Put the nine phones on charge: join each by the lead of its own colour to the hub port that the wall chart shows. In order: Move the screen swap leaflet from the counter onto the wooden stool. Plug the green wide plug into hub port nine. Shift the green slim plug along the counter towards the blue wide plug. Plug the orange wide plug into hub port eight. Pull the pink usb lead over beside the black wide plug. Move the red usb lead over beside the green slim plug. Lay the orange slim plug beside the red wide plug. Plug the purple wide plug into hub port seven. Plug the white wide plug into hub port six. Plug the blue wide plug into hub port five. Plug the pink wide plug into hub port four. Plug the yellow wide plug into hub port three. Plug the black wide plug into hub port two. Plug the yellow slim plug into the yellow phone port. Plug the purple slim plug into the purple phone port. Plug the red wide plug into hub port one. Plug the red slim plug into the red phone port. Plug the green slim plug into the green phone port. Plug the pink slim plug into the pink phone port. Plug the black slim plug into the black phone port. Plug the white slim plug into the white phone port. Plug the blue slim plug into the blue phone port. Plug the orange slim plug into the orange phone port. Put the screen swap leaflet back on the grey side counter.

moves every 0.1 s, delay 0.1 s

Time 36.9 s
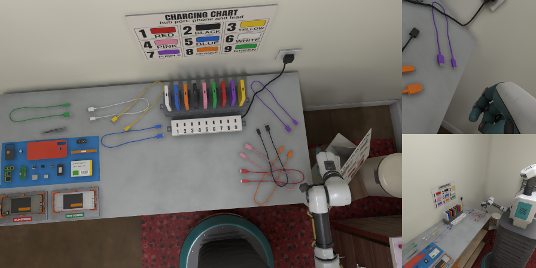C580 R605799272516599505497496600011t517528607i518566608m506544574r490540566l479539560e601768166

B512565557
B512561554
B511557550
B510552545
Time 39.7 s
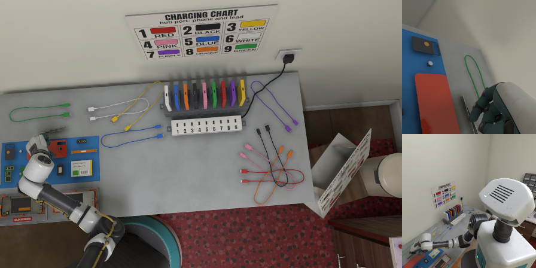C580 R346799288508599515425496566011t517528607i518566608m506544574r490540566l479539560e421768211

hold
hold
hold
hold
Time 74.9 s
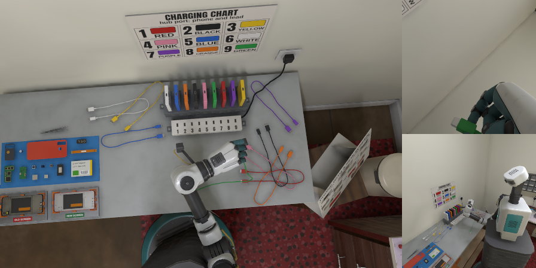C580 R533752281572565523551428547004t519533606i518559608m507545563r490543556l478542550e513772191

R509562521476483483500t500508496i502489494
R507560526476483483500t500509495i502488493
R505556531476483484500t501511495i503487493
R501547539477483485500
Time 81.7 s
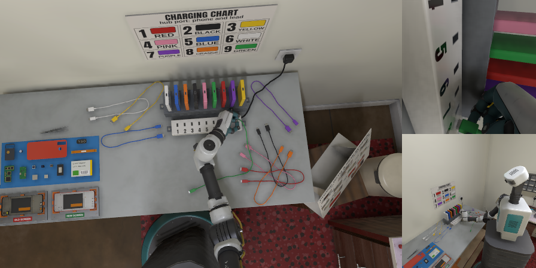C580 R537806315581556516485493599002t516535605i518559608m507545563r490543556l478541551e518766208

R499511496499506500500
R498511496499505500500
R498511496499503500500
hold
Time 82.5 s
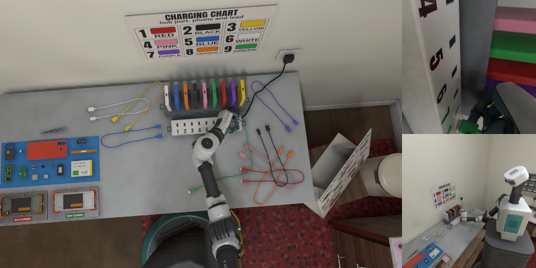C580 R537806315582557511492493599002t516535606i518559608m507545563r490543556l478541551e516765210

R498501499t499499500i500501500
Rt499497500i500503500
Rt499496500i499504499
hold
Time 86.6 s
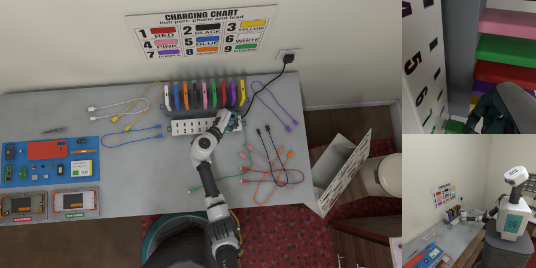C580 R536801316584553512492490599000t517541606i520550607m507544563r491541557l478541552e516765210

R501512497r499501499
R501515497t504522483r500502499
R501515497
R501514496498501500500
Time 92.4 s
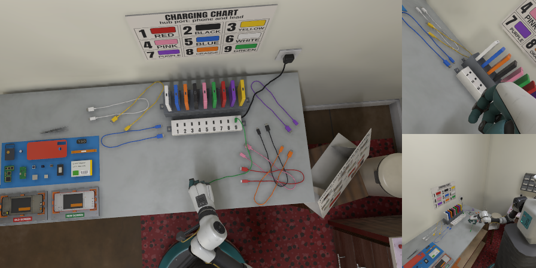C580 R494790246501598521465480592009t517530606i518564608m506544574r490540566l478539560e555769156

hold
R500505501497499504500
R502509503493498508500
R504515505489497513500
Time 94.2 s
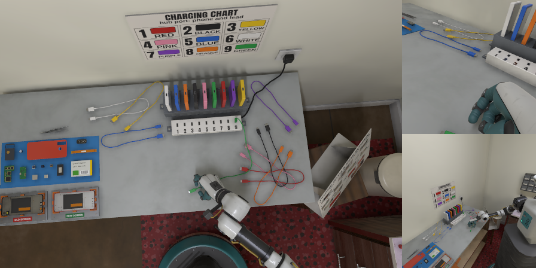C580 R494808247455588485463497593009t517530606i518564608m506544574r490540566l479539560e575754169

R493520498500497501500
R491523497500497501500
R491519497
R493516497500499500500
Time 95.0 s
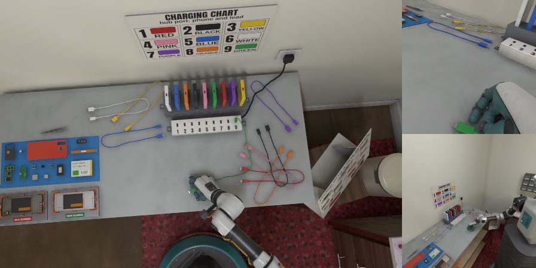C580 R489819245455588483459497591009t518530606i518564608m506544574r490540566l479539560e565761166

Rt500504501i501495500
hold
R499505499i500495500
Ri500495500
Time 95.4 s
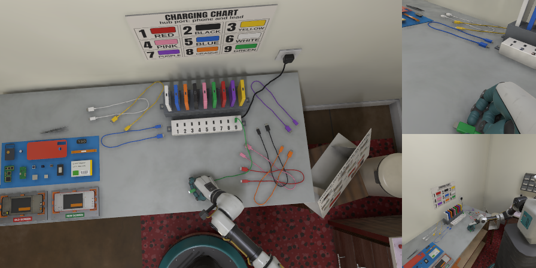C580 R489819245455588483459497591004t519533605i519560608m506544574r490540566l479539560e565762166

Rt499502501i500495500
Rt499500500i500498499
Rt500505497i501494496m500500497r500500498l501501498
Rt500510495i502490494r500500497
Rt500510495i502490494m500500497l501500497
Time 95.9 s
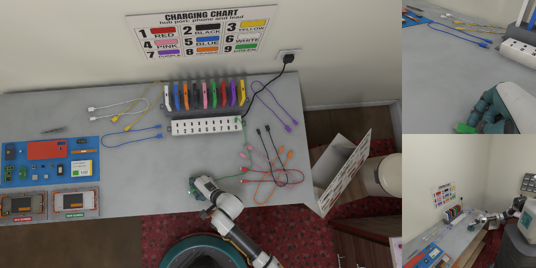C580 R489819245455588483459496591002t519534605i518558607m506544573r490540565l479539559e564762166

Rt500512495i502488494m500500497r500500497l500500497
Rm500500497r500500497
Rm500500497r500500497l500500498
Rm500500497r500500497l501501498
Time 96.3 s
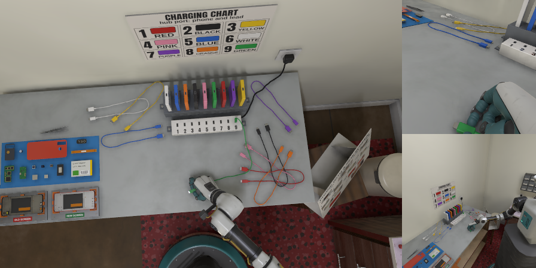C580 R489819245455588483459496591002t519534606i518558608m507544569r490540562l479539556e564762166

hold
Rm500500497r500501497l500501498
R500504499
R500498499m500500497l500500498
R500491499
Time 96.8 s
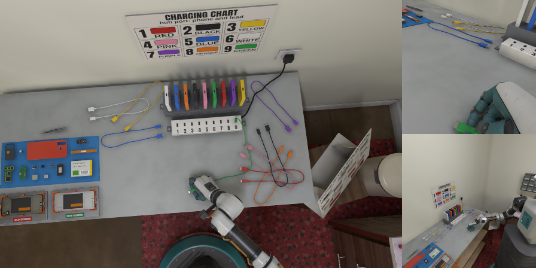C580 R489819245455588483459497591002t519534606i518557608m507544565r490541558l479541553e564762166

R498482499499498501500t500510495i502490494m500501498r499501499l500501499
R497474498498496503500t500506497i501493496l500501499
R496463497497494505500t500505498i501494497
R495453495497493506500r500502499
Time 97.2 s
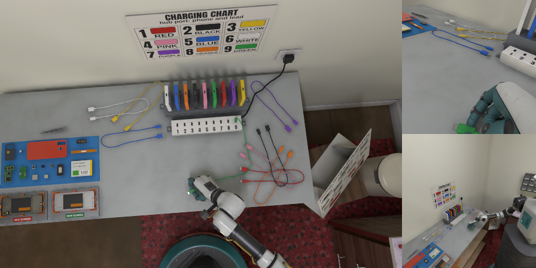C580 R488810245453586480456497590002t518534606i518557608m507545562r490542556l478541551e569758168

R489448493496492507500
R482452490495491507500t500506497i501493496
R472465489496493506500t501507496i502492495
R465483488498496503500t501506497i502493496
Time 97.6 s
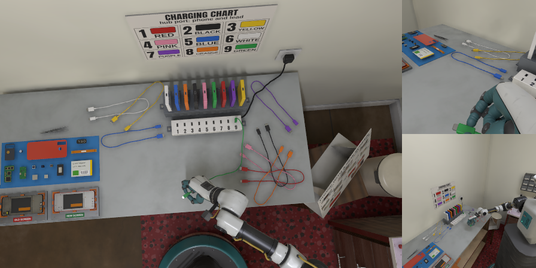C580 R483789241448580470446497584002t518534606i518557608m507545562r490543556l478541551e579745179

R464508489500500500500t500505498i501494497
R466528491502503498500
R470541493503505496500
R475544495504507494500t501506497i502493496
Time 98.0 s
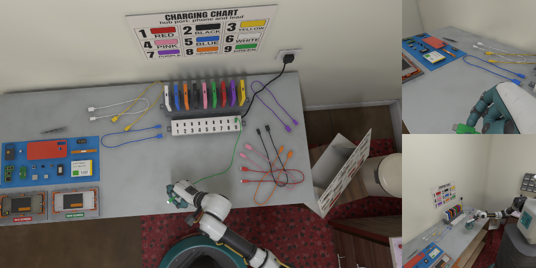C580 R468794237448580470447497585002t518534606i518557609m507545562r490543556l478541551e563760172

R481543496504509492500t501508496i502492495
R487540497504510492500t501509495i502491494
R492534498504509494500t501510495i501490494
R495526499503508496500t501511494i501489493
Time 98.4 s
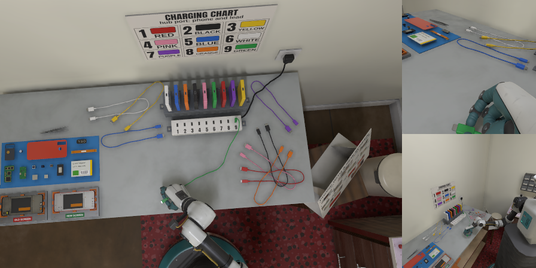C580 R461812237454586480458498591002t518534606i519557608m507545562r490543556l478541551e542772159

R497520499501506498500t501508496i501491495
R499515499t501505498i501495497
R500509499
R500504499
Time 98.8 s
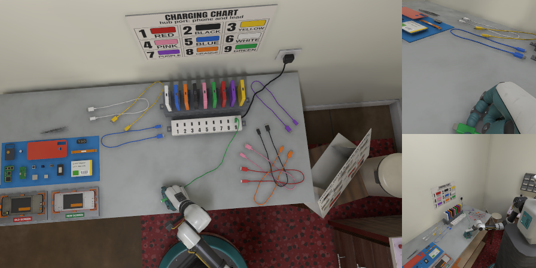C580 R460819237454588485464497593002t518534606i518557608m507545562r490543556l478541551e536773155

Rt500506497i501493497
Rt500507496i501492496
R499501500500500500500t501509496i502491495
hold
hold
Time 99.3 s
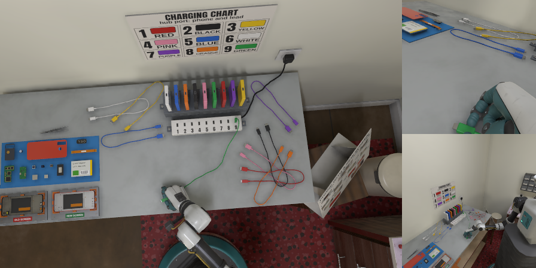C580 R460819237454588485464497593002t518534606i518557608m507545562r490543556l478541551e536773154

hold
hold
R500502499t500504498i500496498
Rt500499500i500501500
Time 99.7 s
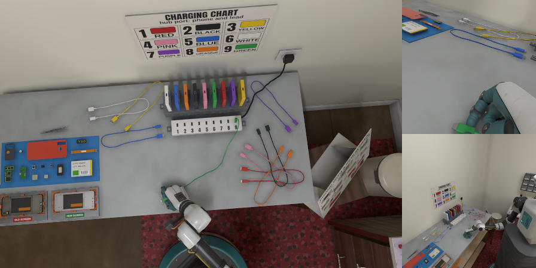C580 R460819237454588485464497593002t519534606i519557608m507545562r490543556l478541551e536773155

R503497500t500497500i500502500
R506491502t500495502i500505500
R509484503t500495501
R511479503500501500500t499496500i499506500m500499503r500498502l500499501
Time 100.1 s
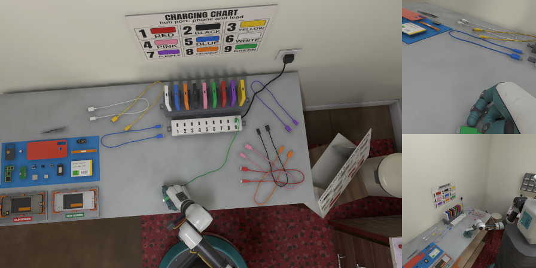C580 R462816238454588485464497593008t518530607i519561608m507545562r490543556l478541551e538773155

R517475505498506499500t499499499m500498507r500499504l500499503
R525474506497513498500m500499508r500498507l501497504
R538479508496522497500m500499507l501499505
R550485510495530496500i500500499m500500505r500500504
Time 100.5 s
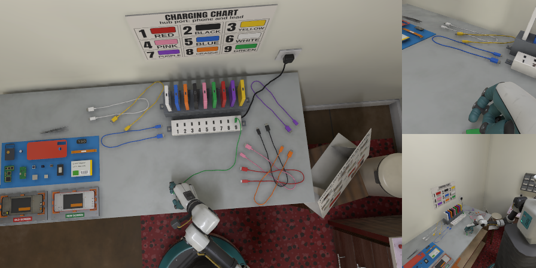C580 R471806240454588489476500597011t518528606i518565608m507543570r490541561l479539554e546771157

R558492511494535495500r500500502l500500503
R562496511494537495500r500500502
R564500510495538494500m500500501l500500502
R565502510497538494500r500500501
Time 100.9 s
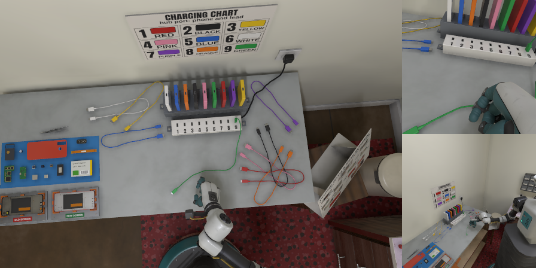C580 R496802245458591503527509596011t518528606i518565607m507543573r490541565l478539558e561766157

R565504509498538494500r500499501
R565504508498537495500
R565504507498538495500
R566504507499538494500
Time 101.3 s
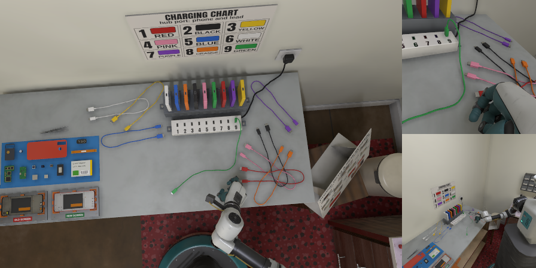C580 R524803249471593520573508568011t518528606i518565607m507543574r490540566l478539559e574758161

R564505507500538494500
R564505506500537494500
R558503505500534495500
R549502504501530495500
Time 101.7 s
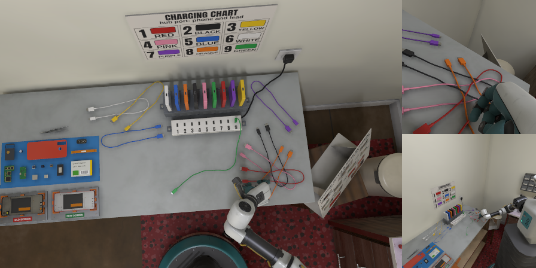C580 R555804252494595531599501516011t518528606i518565607m507543574r490540566l478539559e582746171

R537502502501523496500
R523502501500515497500
R512501500
R503501499500502500500
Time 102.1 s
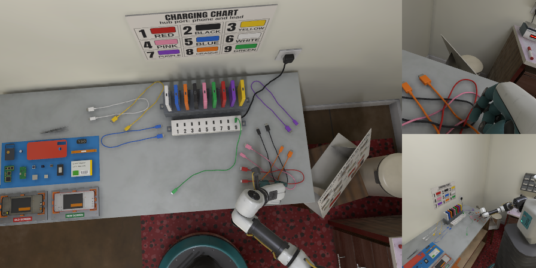C580 R566805253505595532600498492011t518528606i518565607m507543574r490540566l478539559e583744174

hold
hold
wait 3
R499501501
hold
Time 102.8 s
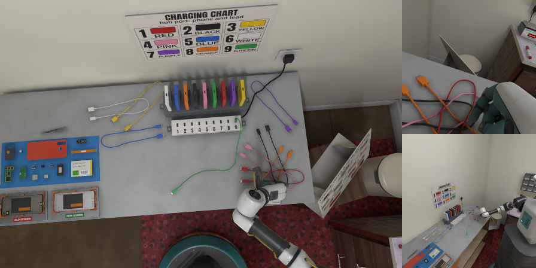C580 R567805253505595532600498492011t518528606i518565607m507543574r490540566l478539559e583743174

hold
R499500499
hold
R497499503501498500500
R494496510503495500500
R490493516506492500500
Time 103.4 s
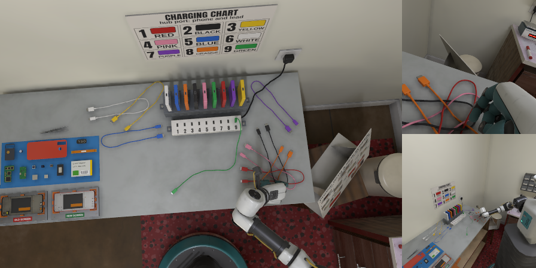C580 R567805253504594533600498493011t518528606i518565607m507543574r490540566l478539559e583744174

R488491521508490500500
R488492520507489501500
R490493516506491501500
R493496510504494500500
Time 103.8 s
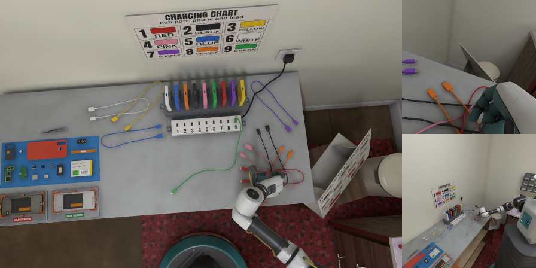C580 R562801262499591541600498506011t518528606i518565607m507543574r490540566l478539559e582744175

hold
R498500501
hold
hold
B503500497
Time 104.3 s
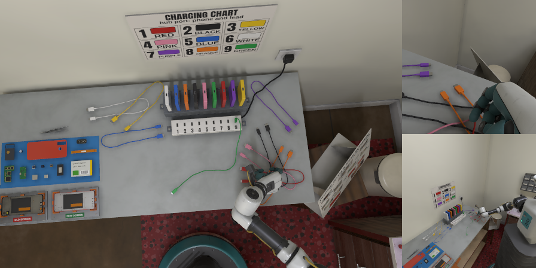C580 R561800265497590544599498511011t518528606i518565607m507543574r490540566l478539559e582744175

B510500487
B520500473
B530500460
B538500451
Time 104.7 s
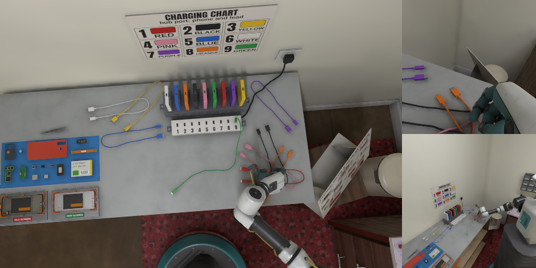C580 R565800264498589545600498507011t518528606i518565607m507543574r490540566l478539559e581744175

B544500444
B545500442
B543499444
B539499448
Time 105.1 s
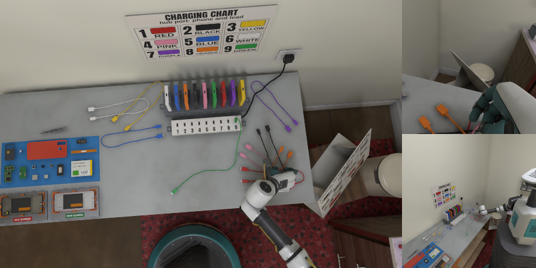C580 R577800266506590544600498491011t518528606i518565607m507543574r490540566l478539559e579744174

B533499456
B524500468
B515500481
hold
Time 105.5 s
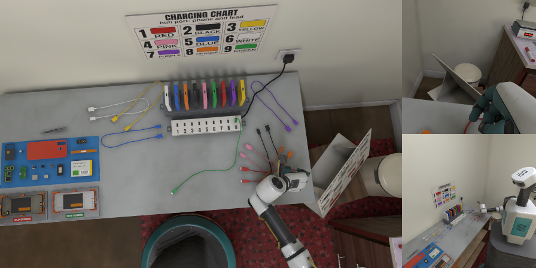C580 R588800265512590543597498477011t518528606i518565607m507543574r490540566l478539559e578744173

hold
hold
hold
hold
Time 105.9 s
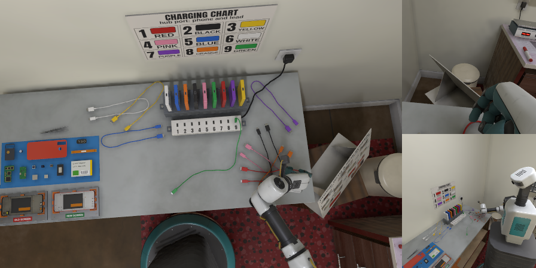C580 R589800264512590543597498476011t518528606i518565607m507543574r490540566l478539559e578744173

R497502508502497499500
R497505515503495498500
R498512518503495499500
R499518518502496499500
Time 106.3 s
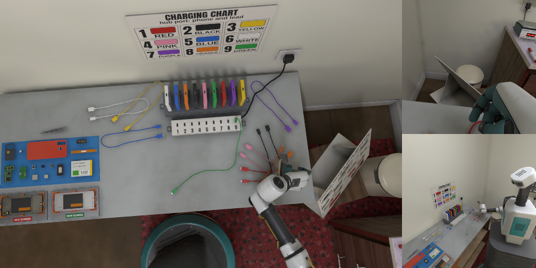C580 R588801267512588545598497480011t518528606i518565607m507543574r490540566l478539559e576747173

R500518514
R500515509
R500508503
R500503500
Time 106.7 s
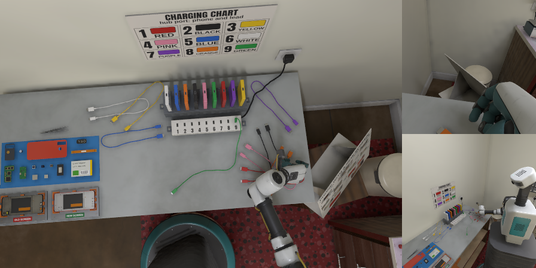C580 R589807274511588547599497483011t518528606i518565607m507543574r490540566l478539559e567754176

hold
hold
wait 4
R500509505497499500500
R500517511494499501500
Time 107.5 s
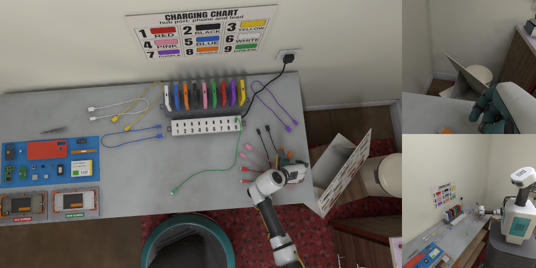C580 R589808274511588547599497483011t518528606i518565607m507543574r490540566l478539559e567754176

R499520513494499501500
R499519511495499501500
R500516508
R500512506
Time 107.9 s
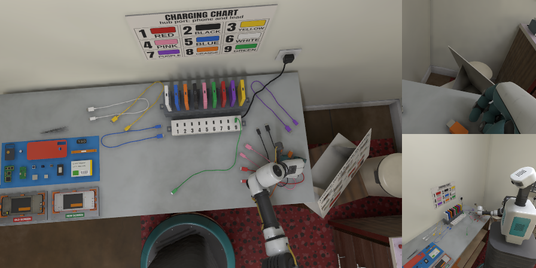C580 R589815278509591540599497485011t518528606i518565607m507543574r490540566l478539559e559758183

R500509503
R499507502
hold
R500505500t500499501
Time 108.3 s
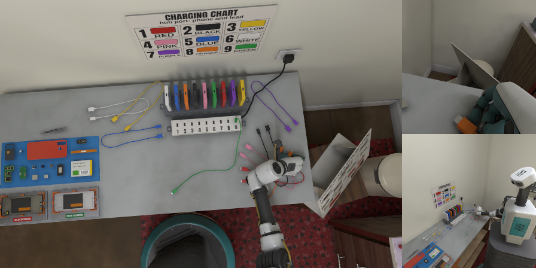C580 R589819280508591540599497485010t517529605i518565607m507543574r490540566l478539559e555759186

Rt500504501i500496500
hold
Ri500495500
Ri500498500
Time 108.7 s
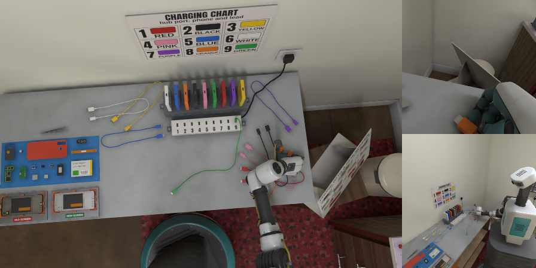C580 R589819280508591540599498486007t517531605i518563608m507543574r490540566l478539559e555759186

Rt501502499i501496498m500500499
Rt501507497i502492496m500500497r500500497l501500498
Rt501512496i502488494
Rm500500497r500500497l501500497
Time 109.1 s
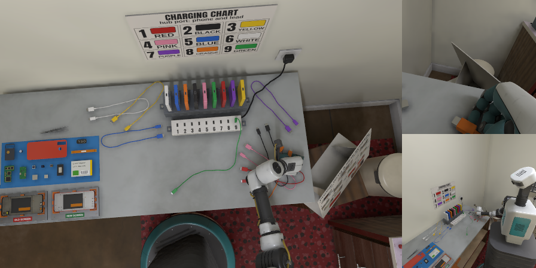C580 R589819280508591540599498485004t518533604i519560607m507543572r490540564l479539558e555759186

Ri502489495m500500497r500500497
Rt501511496m500500497l500500498
R500504499t501511496m500500497r500500497l500500498
hold
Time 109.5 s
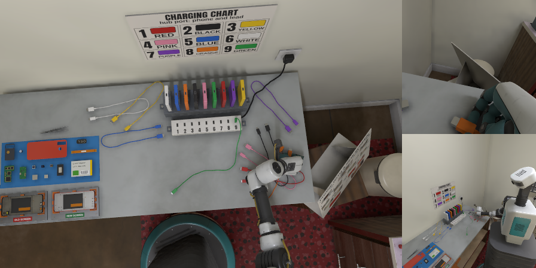C580 R589819280508591540599497485003t518534605i519560607m507543568r490540561l479539555e555759186

Rt501511495i502488494m500500497r500501497l500501498
hold
Rm500500497r500501498l500501498
hold
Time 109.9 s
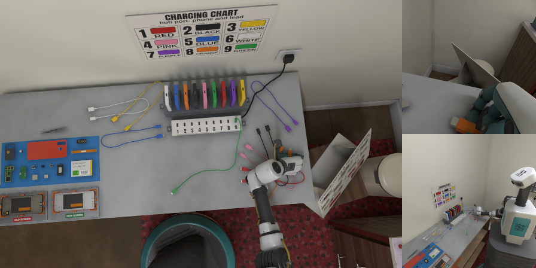C580 R589819280508591540599498485003t518534605i520560608m507543565r490541558l479540553e555759186

Rm500501498r500501498l500501498
hold
hold
Rt501511495m500501499r499502499
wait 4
